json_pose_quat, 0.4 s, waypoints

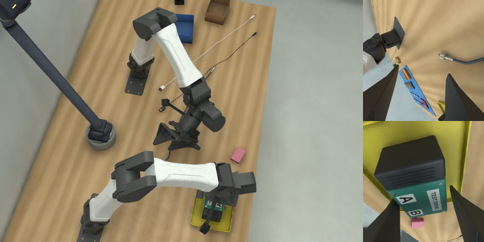R 424 -149 860, -2 38 -93, -100 3 3, 75. L 224 -17 903, -40 -73 -56, 65 21 -73, 70. Camera 351 -604 2168, -6 48 -88, 98 20 4
{"right": {"position": [0.424, -0.149, 0.860], "rotation": [0.127, -0.683, 0.704, 0.143], "gripper": 0.075}, "left": {"position": [0.224, -0.017, 0.903], "rotation": [0.003, -0.417, -0.779, 0.469], "gripper": 0.070}}

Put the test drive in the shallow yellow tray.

{"right": {"position": [0.417, -0.151, 0.876], "rotation": [0.115, -0.682, 0.707, 0.149]}, "left": {"rotation": [0.004, -0.416, -0.779, 0.469]}}
